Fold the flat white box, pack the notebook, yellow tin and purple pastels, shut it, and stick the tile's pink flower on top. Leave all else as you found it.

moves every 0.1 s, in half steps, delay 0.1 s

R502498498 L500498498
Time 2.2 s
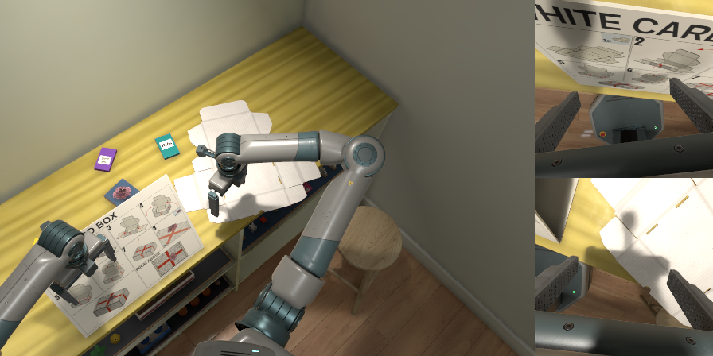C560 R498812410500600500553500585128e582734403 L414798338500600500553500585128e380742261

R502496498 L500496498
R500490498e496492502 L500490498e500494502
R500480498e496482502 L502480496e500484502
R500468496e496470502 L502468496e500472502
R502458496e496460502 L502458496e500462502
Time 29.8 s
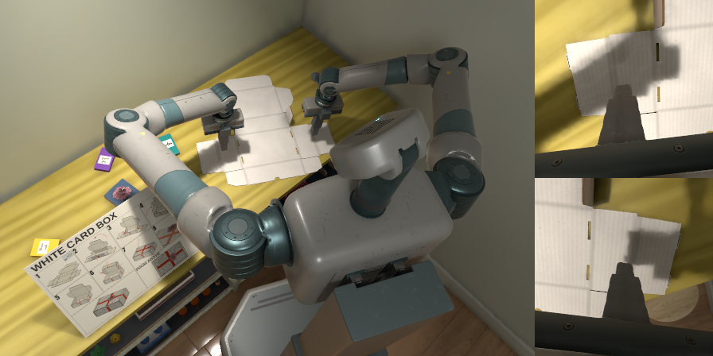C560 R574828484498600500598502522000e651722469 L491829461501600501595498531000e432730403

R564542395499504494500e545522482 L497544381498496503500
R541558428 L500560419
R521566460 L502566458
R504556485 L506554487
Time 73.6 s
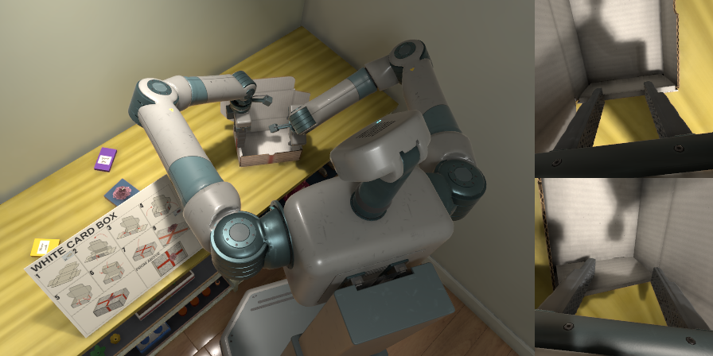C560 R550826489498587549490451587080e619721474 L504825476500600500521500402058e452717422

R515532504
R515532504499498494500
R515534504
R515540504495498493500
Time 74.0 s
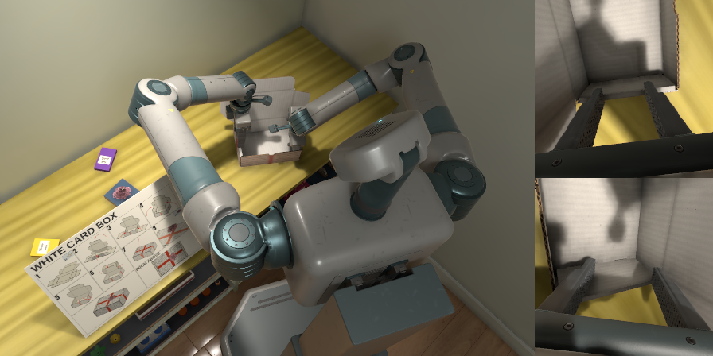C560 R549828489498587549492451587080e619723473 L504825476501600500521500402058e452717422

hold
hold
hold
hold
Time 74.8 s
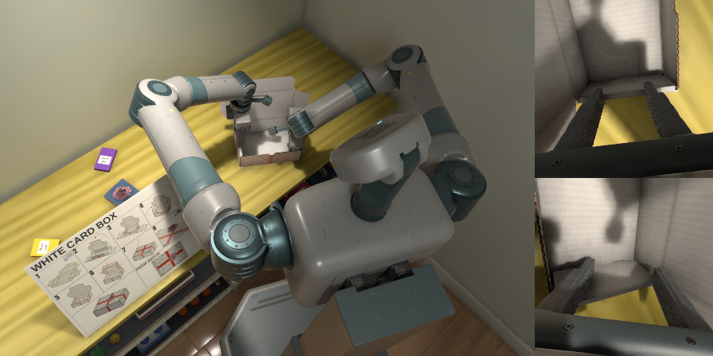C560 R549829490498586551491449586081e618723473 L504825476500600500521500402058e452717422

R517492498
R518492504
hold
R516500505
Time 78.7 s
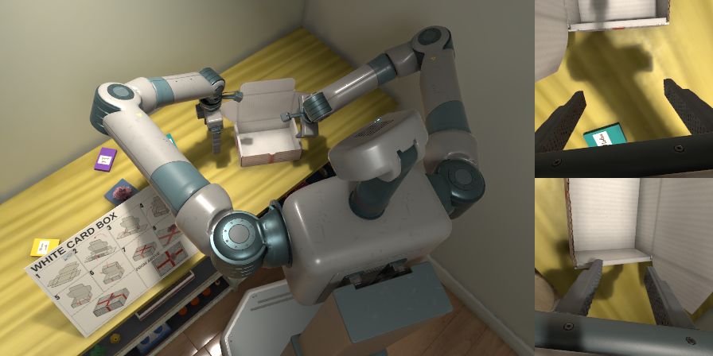C560 R557810483489592538489461592056e637707473 L476816469501600500532500405123e432709407

R569482516468488534500 L375518506499482502500e466514463
R567480515468488534500 L376526512500484500500e477522474
R566480513468488534500 L380536517500484500500e486536482
R562480521470488532500e614496449 L387542523502484501500e496544492
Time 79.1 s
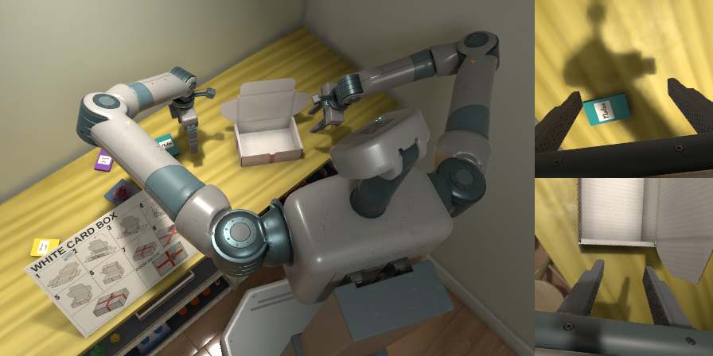C560 R568807486469593519488477597056e663703466 L456820470501600499541499409123e427711401

R552484538470488532500e591524455 L407540524502486501500e504544501
R540486559471488531500e564556464 L428534520502490501500e508538503
R523490584471488528500e524570486 L455520513502494501500e509522507
R509490601472488526500 Le508512509
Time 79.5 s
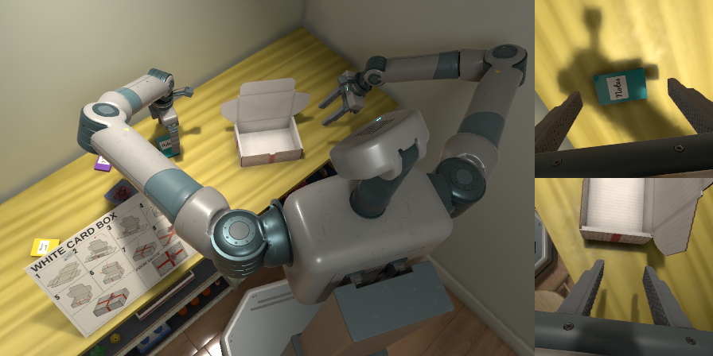C560 R575805495454589501485491598056e676709459 L442826474501600499547499412123e427717401

R487492591477490523500
R468492569482492519500
R468494538
R479496514496496505500
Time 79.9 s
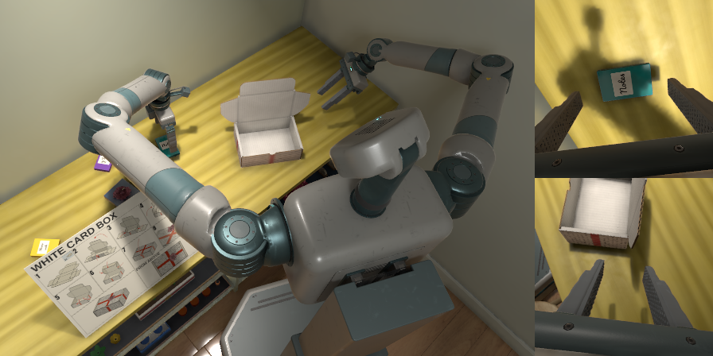C560 R572804508444582487480502598056e669718462 L441826475500600500548500412123e427717401

R493498502
R498498496500500500500
hold
hold
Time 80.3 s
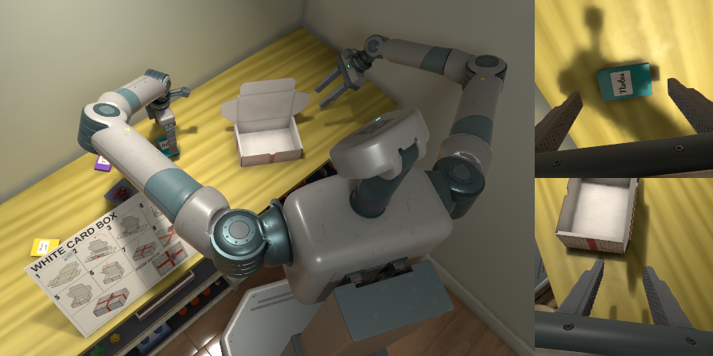C560 R572804509444582487479502598056e668719463 L441826474500600500548500412123e427717401

hold
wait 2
R502496497 L501496496
R504496495
L501496496
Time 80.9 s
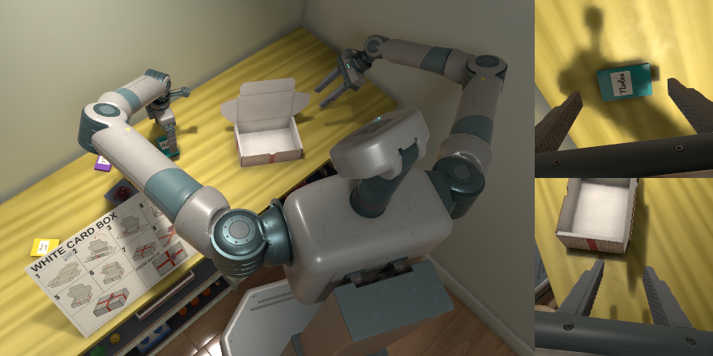C560 R572803509444582487480502598056e668719463 L441826474500600500548500412123e427717401

R501498496
hold
hold
L498518496
L496540492
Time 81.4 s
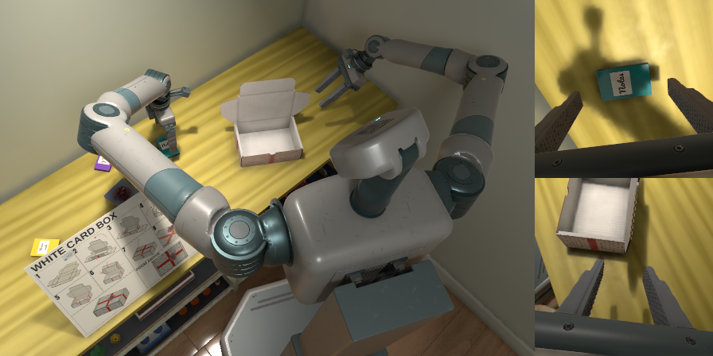C560 R572803508444582487480502598056e669719462 L441826474500600500548500412123e427717401

L496564492
L498572493
L498566496
L499552494500500500483
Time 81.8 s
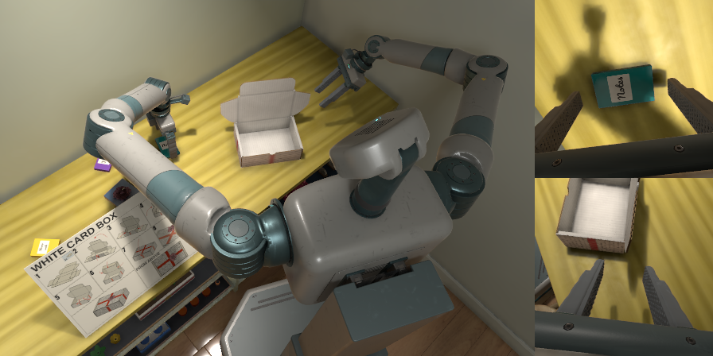C560 R572804508444582487480502598056e669719462 L441837473500600499548499412123e429725402

L500532497
L501516498
hold
L500502497
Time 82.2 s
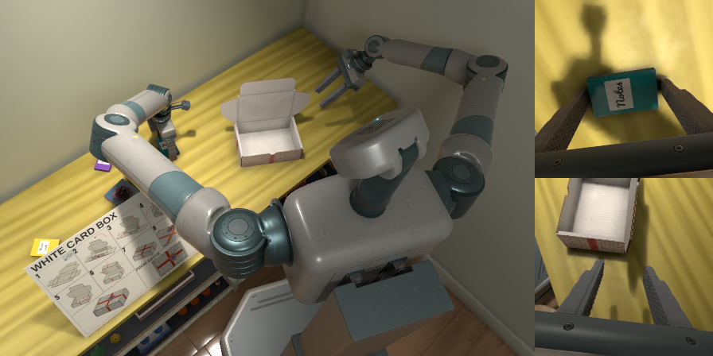C560 R572803508444582487480502598056e669719462 L441842473500600499548499412106e430728402

L500500497
L500500497502500501482
hold
hold
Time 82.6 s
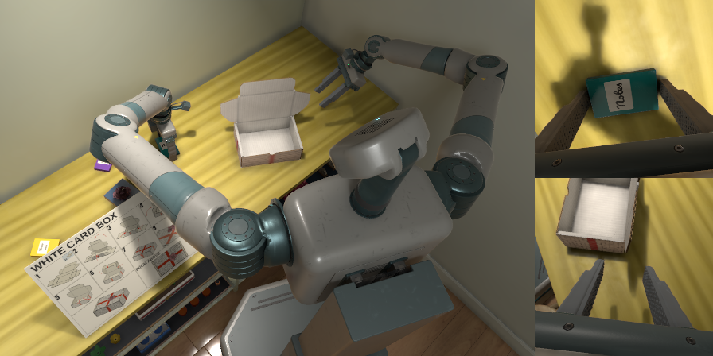C560 R572803508444582487480502598056e669719462 L441842473500600500548500412092e430728402

hold
hold
L500498497500500500496
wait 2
L500480497
L501460498e498474506
L506428499500498500500
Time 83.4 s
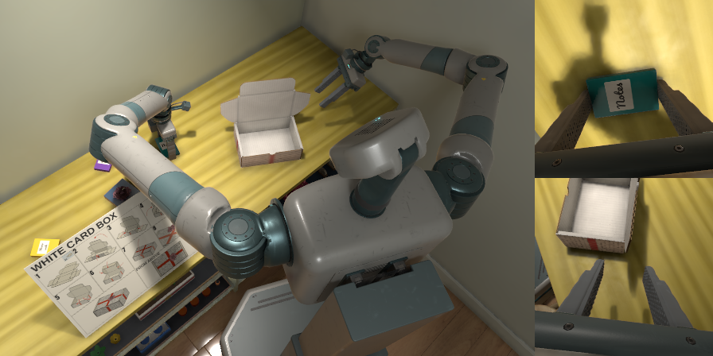C560 R572804508444582487480502598056e669719462 L440840473500600500548500412092e429726402

L517410498500492500500
L546414500498480499500
L576434504498468499500
L600460505498460499500e528476535
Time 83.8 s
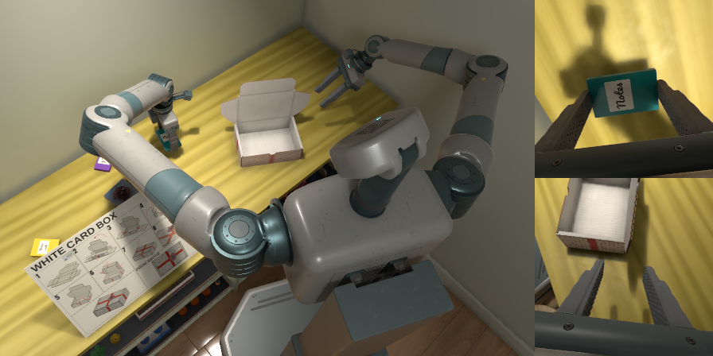C560 R572803508444582487480502598056e669719462 L446827474500600500556500417092e427717401

L612478507500456500500e538484542
L612486506500454500500e542484543
L613488505500452500500
L613488505500452500500
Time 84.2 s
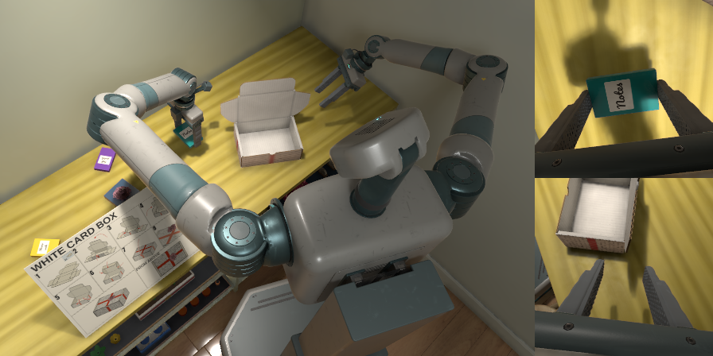C560 R572804509444582487480502598056e669719462 L464824475500600500575500434092e433714408

L613488505500452500500
L612488507500454500500
L612488507500454497500e558496546
L612488507500454497500e561496545
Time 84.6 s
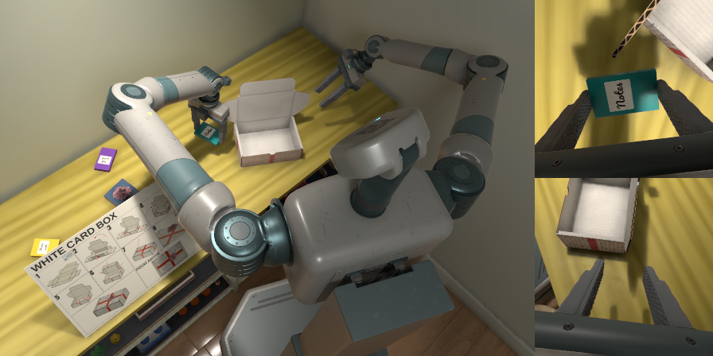C560 R572804508444582487479502598056e669719462 L483823477500600500590500456092e441713415

L613488505501452498500
L613490505500452500500
L613488505500452500500
L612488507500452500500
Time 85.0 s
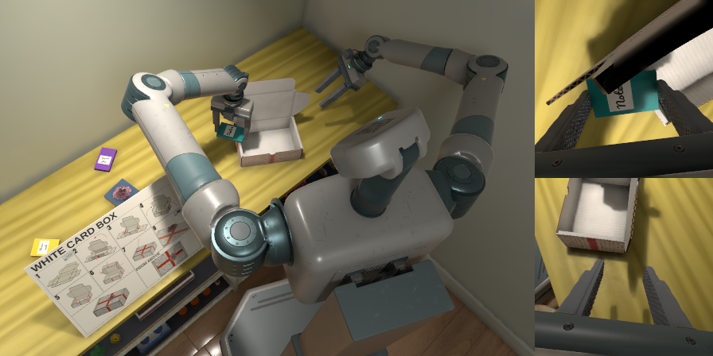C560 R572804508444582487480502598056e669719462 L502821478500600500598500482092e452712422

L612488507500454500500e579504542
L610490505501454498500e580504540
L606490504501456498500e578500536
Re492500504 L589490504501462498500
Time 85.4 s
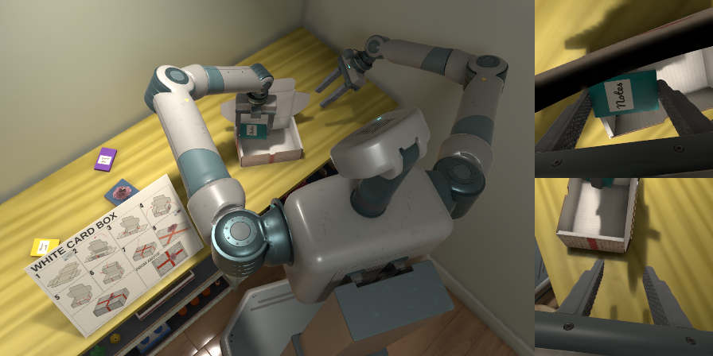C560 R572804508444582487480502598056e669719462 L520820480500600500600500509092e464712428

L570490504500470500500
L542492502500480500500
hold
L505498497
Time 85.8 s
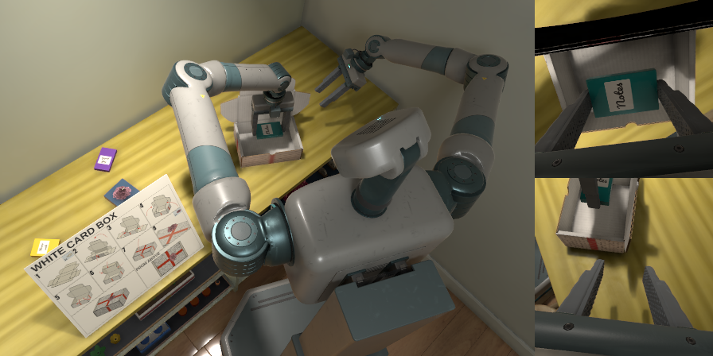C560 R572804508444582487479502598056e668718463 L530819480500600500597500523092e472712431

hold
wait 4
L497496498
hold
hold
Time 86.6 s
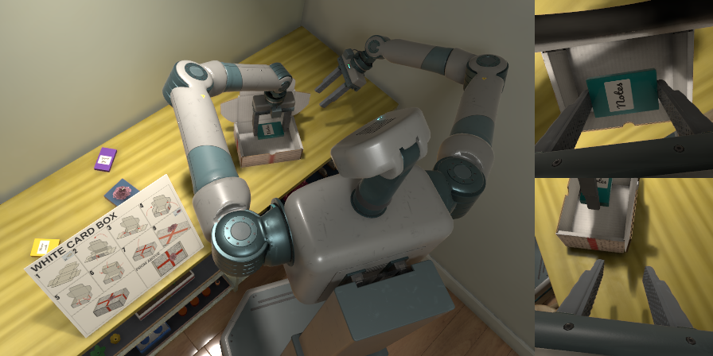C560 R572804508444582487480502598056e668718463 L530819480500600500597500523092e472712431

L497516498
L497538498
L497566498
L498582496
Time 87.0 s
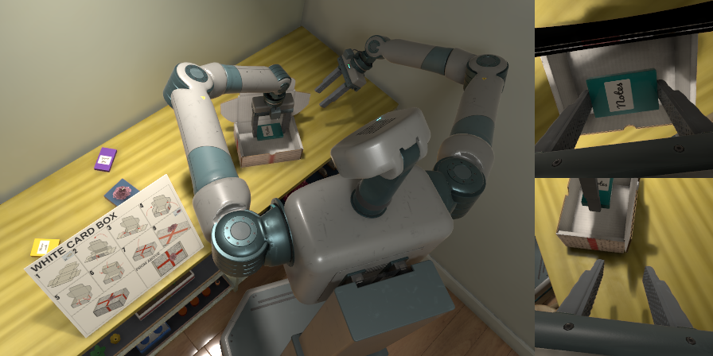C560 R572804508444582487480502598056e668718463 L529824480500600499597500523092e472716431

L497586498
L498580496
L498562496
L500544497
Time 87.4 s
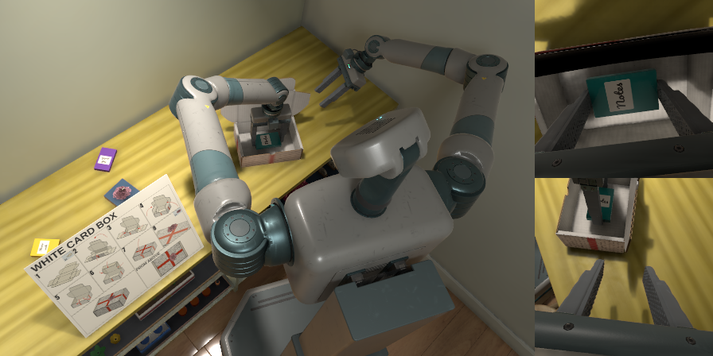C560 R572804508444582487480502598056e668718463 L529837480500600499597500523092e475726431

L500524497
L500514497502500501513e510510500
Le507504501
hold
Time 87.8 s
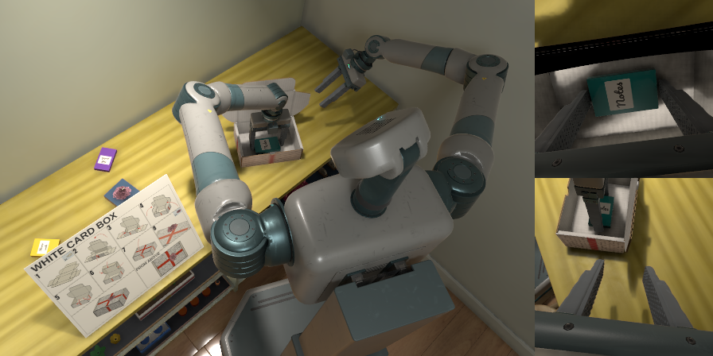C560 R572804508444582487480502598056e668718463 L529841480500600500597500523105e476728431

hold
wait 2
L501472493
L500442487e488460503
L502402481e473430502
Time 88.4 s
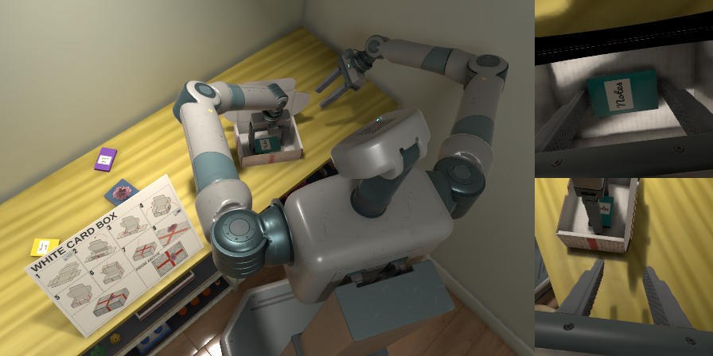C560 R572804508444582487480502598056e668718463 L529840480500600500597500523105e475726431

L495382473e463418499
L472388465498502499500e441420487
L437408458e425430476
L399444454498504499500e406448461
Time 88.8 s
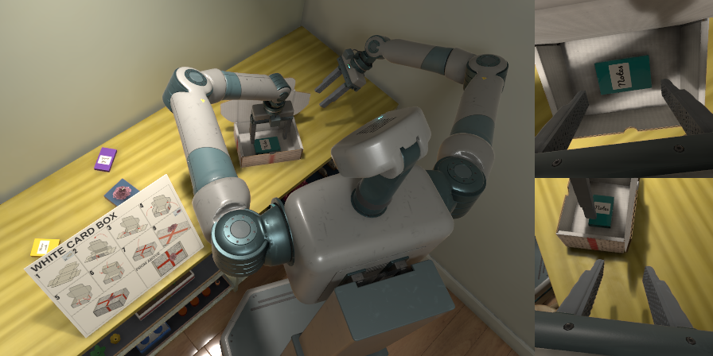C560 R572804508444582487479502598056e668718463 L528822476500600501597500522105e466712429

L377470452498504499500
L367488452500504500500
L365494452500504500500
L365494452500504500500e399488434
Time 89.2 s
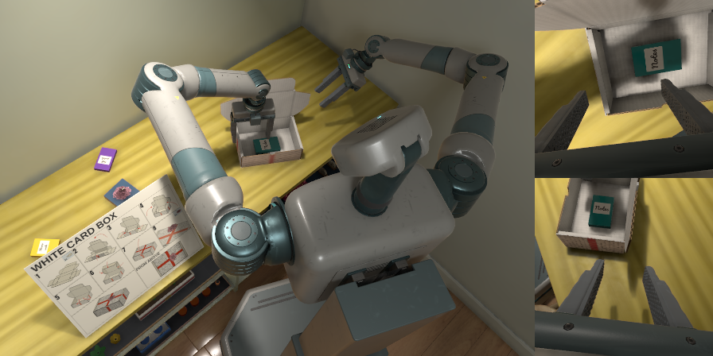C560 R572804508444582486479502598056e668717463 L508817469500600500598500520105e448707420

L365494452500504500500e408486430
L365494452499504502500e412490428
L365494452499504502500e417490422
L363494454499504502500e419492419
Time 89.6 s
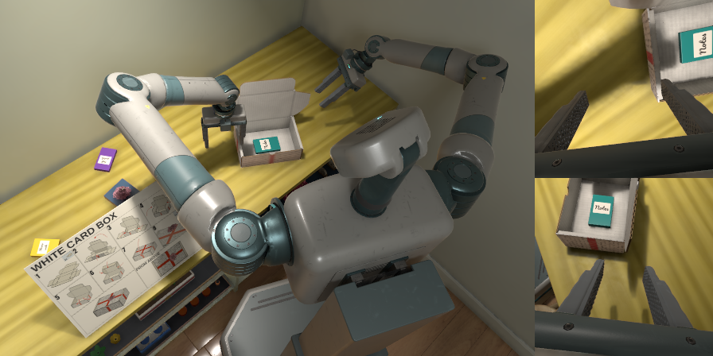C560 R572804508444582487480502598056e668718463 L486816461500600501598500518105e432704407

L362496453500504500500e426496419
L365494452498504499500e428496413
L365496452500504500500
L368498447500504500500e434518405
